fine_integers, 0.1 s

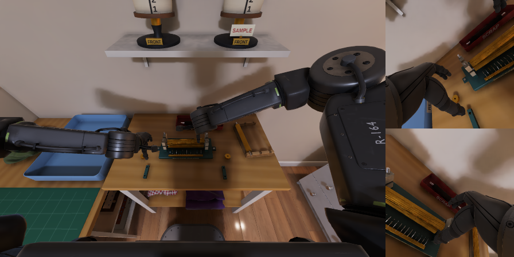R 498 -26 136, 0 -1 -100, 100 -5 0, 74, tips 13 -4 105, 20 83 106, 5 82 106, -8 34 55, -18 33 50. L 424 190 125, 1 0 -100, -99 -10 -1, 74, tips 13 4 104, 20 -83 105, 5 -83 105, -8 -33 56, -18 -33 50. Base. Head 0 49. Camera 131 1 587, 66 0 -75, 0 -100 0
49769,-2568,13601,22732,21541,-157,7428,1287,-434,10456,2023,8278,10558,505,8228,10554,-817,3413,5501,-1810,3293,4954,42400,18996,12475,-23315,20986,-101,7435,1252,433,10398,2028,-8256,10514,530,-8268,10474,-835,-3347,5554,-1802,-3306,5001,0,0,0,17,8516

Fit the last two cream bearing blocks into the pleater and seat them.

49781,1288,13415,22113,22267,-77,7450,1295,-439,10453,1989,8310,10556,500,8250,10553,-818,3416,5495,-1781,3295,4913,39106,20984,8002,-23289,21130,7,7400,1261,487,10400,2024,-8275,10511,523,-8208,10458,-840,-3380,5518,-1781,-3309,5010,18,-5,-1,41,8510
